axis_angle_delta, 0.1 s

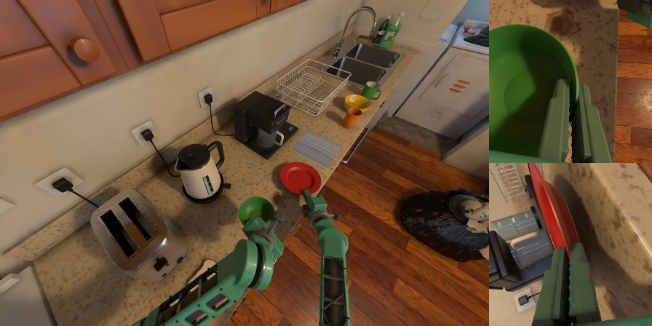R 711 12 949, 75 55 -36, -29 -21 -93, 3. L 479 69 1035, 65 5 -76, -27 -92 -29, 6. Base. Camera 263 38 1639, 51 31 -80, 52 -86 0

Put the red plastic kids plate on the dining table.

right position: 0.1 -0.1 1.3; rotation: 0.39 -0.90 -0.17 0.1; gripper: 0.0
left position: 0.0 0.0 0.0; rotation: 0.65 -0.63 0.42 0.2; gripper: 0.1
